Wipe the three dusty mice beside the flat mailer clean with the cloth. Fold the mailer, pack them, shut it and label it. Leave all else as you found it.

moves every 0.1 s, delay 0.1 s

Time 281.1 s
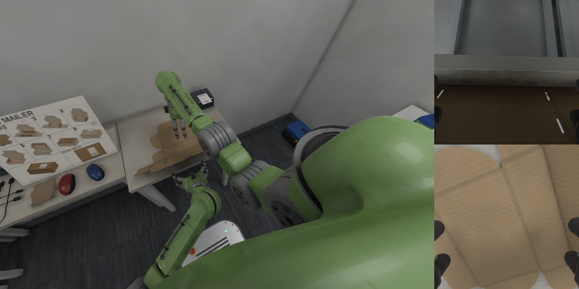C556 R454649379500600500513500401118t519433647i518567647m482567647r482433647e500594318 L469662321464561570411500454126t518574647i518426647m482426647r482574647e449642216

hold
hold
R501499498
hold
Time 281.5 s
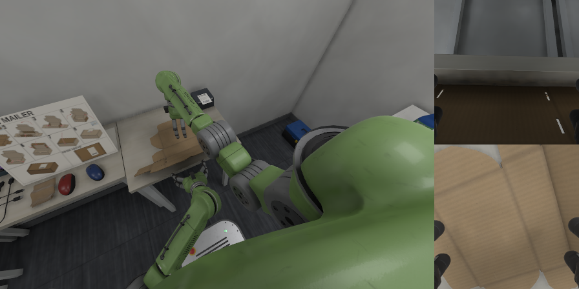C556 R454649380500600500513500401118t519433647i518567647m482567647r482433647e500594318 L470662321464561570411500454126t518574647i518426647m482426647r482574647e449643216

hold
R500499499
hold
B499500500
B493493500
B483483499
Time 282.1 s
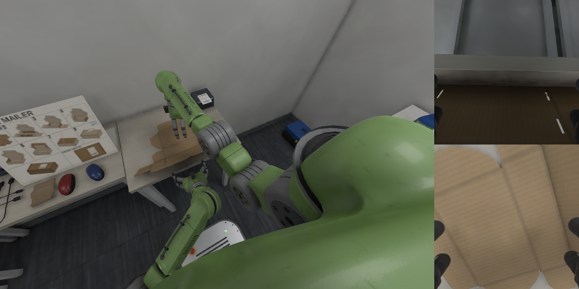C556 R454649379500600500513500401118t519433647i518567647m482567647r482433647e502594317 L470662321464561570411500454126t518574647i518426647m482426647r482574647e450642216

B473472499
B467467499
B469468499
B478477499
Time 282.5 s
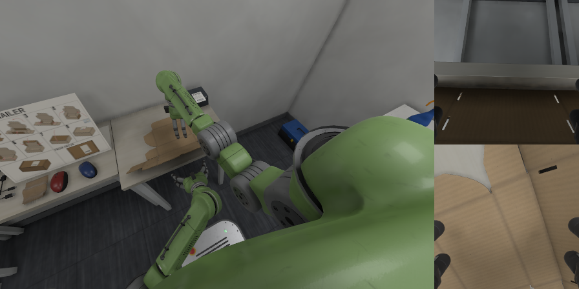C556 R455648379500600500513500401118t519433647i518567647m482567647r482433647e503594317 L470662321464561570411500454126t518574647i518426647m482426647r482574647e451642216

hold
hold
hold
hold
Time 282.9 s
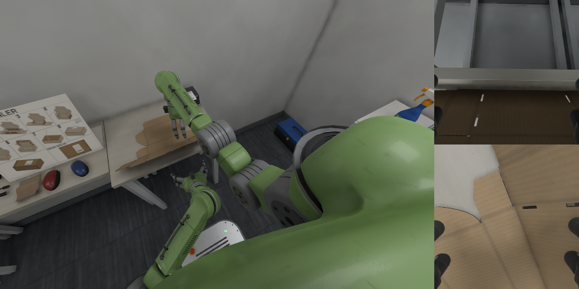C556 R453649379500600500513500401118t519433647i518567647m482567647r482433647e499594318 L468662321464561570411500454126t518574647i518426647m482426647r482574647e448643216

hold
hold
hold
hold
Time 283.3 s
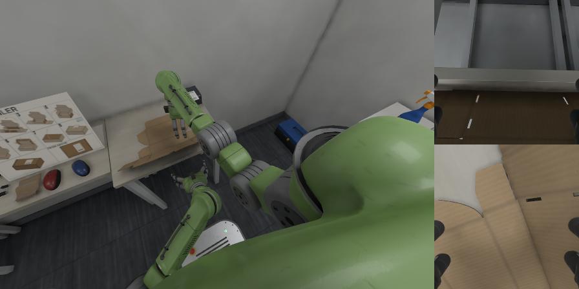C556 R454648379500600500513500401118t519433647i518567647m482567647r482433647e500594318 L469662321464561570411500454126t518574647i518426647m482426647r482574647e448642216

hold
hold
R498500498500501500500 L498501497
R492501495500507500500t500494500i500506500m500506500r500494500 L492507486497500499500
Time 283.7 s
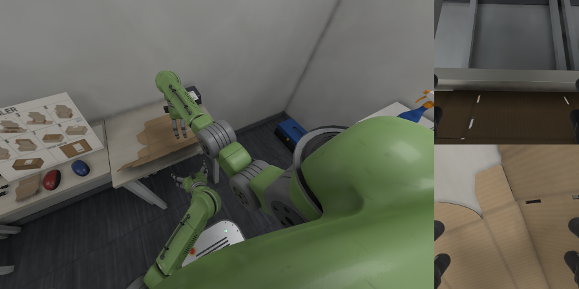C556 R454649379500600500513500401118t519433647i518567647m482567647r482433647e501594317 L470662321464561570411500454126t518574647i518426647m482426647r482574647e449642216

R484504493500514500500t500493500i500507500m500507500r500493500 L484514474494500497500
R478505492500519500500 L478518468493500496500
R475506491500519500500 L478518469493499496500
R476506491501519500500 L486511480495499497500
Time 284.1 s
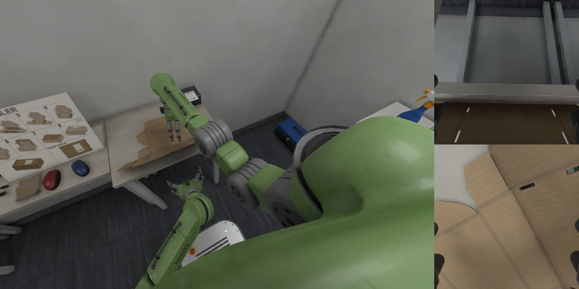C556 R447651377500600500492500400126t519426647i518574646m482574646r482426647e495591318 L463668311467568565411500454126t518574647i518426647m482426647r482574647e442641205

R477506492501519500500e485498500 L495504492e498498494
R478506492500519500500e485499501
R479506491500518501500e486499500 Le501502501
R486508487500515500500
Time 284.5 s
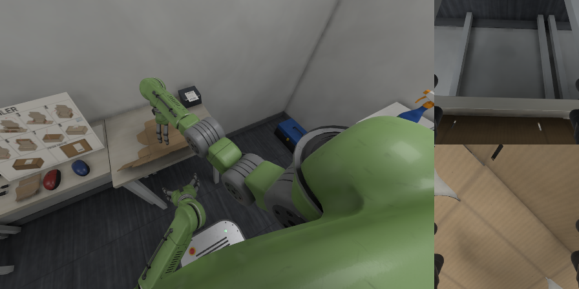C556 R437653374500600500466500406126t519426647i518574646m482574647r482426647e490590318 L460669308467571563411500454126t518574647i518426647m482426647r482574647e442640204

R494508483500513500500
R506510481500514500500
R514509482500517501500
R518508483500518501500
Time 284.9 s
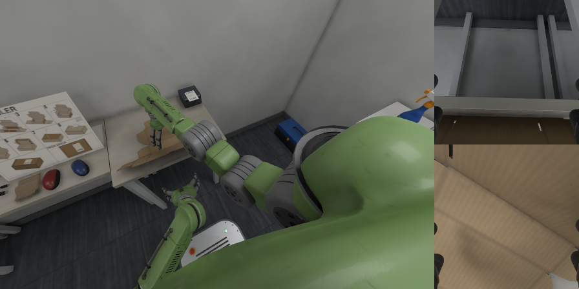C556 R437657367501600500447500415126t519426647i518574646m482574647r482426647e492594312 L460669308467571563411500454126t518574647i518426647m482426647r482574647e442640204

R518508485500518500500
R517510485500519499500
R515511485500519500500
R514511484500518500500
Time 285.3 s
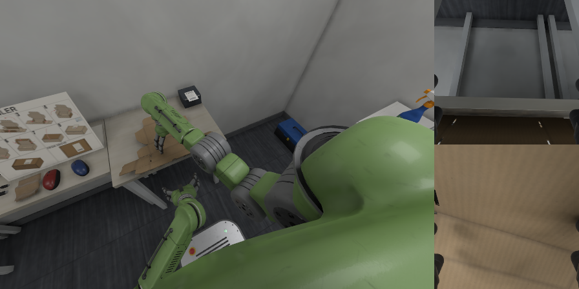C556 R443661361500600500426500433126t519426647i518574647m482574647r482426647e499599306 L460669308467571563411500454126t518574647i518426647m482426647r482574647e442640204

R513511484500518500500
R511513487499515500500
R508514490499510500500
R505514494500505500500
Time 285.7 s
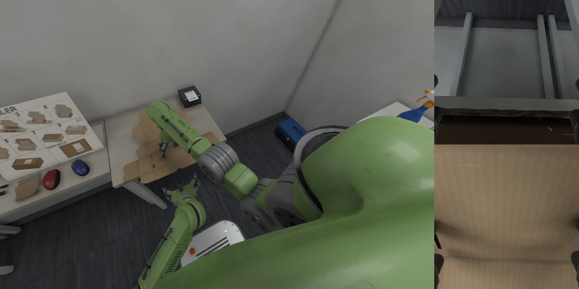C556 R448666356500600500413500451126t519426647i518574647m482574647r482426647e503603302 L460669308467571563411500454126t518574647i518426647m482426647r482574647e442640204

R503513496
R502513497
R502512497
R502509497
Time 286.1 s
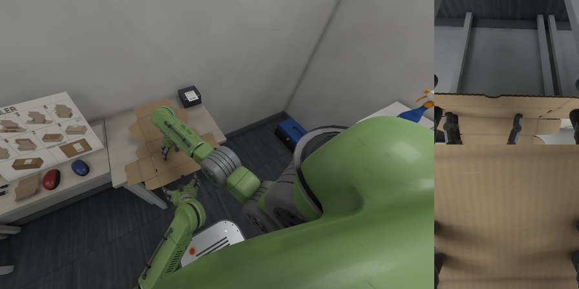C556 R448671355500600501411500454126t519426646i518574646m482574646r482425646e504605300 L460669308467571563411500454126t518574647i518426647m482426647r482574647e442640204

R502509497499500499500
R502509498r500501500
hold
hold
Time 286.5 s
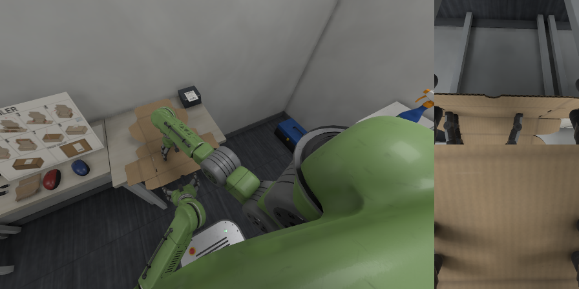C556 R448671355500600501411500454126t519425646i518574646m482574646r482425646e503605301 L460669308467571563411500454126t518574647i518426647m482426647r482574647e442640204

Rt499501501r500502501
Rt499502501
Rm500499500 L500500501
Ri500499501
Rr500502501
Rt500502501m500499501
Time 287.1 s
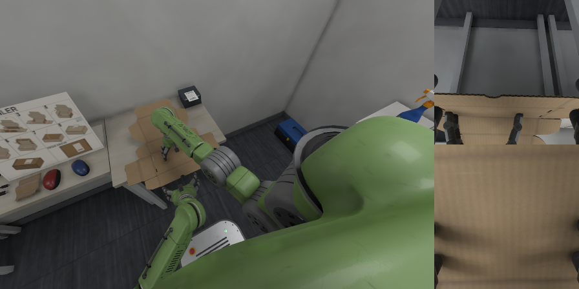C556 R448671355500600500411500454126t518425646i518574647m482574646r482425646e503605301 L460669308467571563411500454126t518574647i518426647m482426647r482574647e442640205

hold
Rr500503501 L502508502
Rm500498501 L504523504
L503531509500501500500
Rt500503501 L498530516
